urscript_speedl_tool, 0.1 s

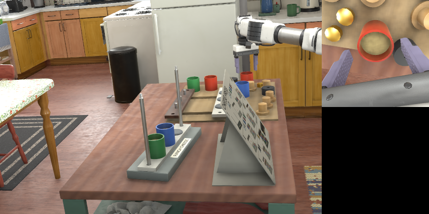R 354 551 2108, -1 100 0, -98 0 -21, 79. Base. Camera 1501, -3 31 95, 99 10 0

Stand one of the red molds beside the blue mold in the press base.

speedl(in_tool([0.000, -0.001, 0.077, 0.00, 0.00, 0.00]), a=5)
rq_move(73)
set_base([0.000, 0.000, 0.00])
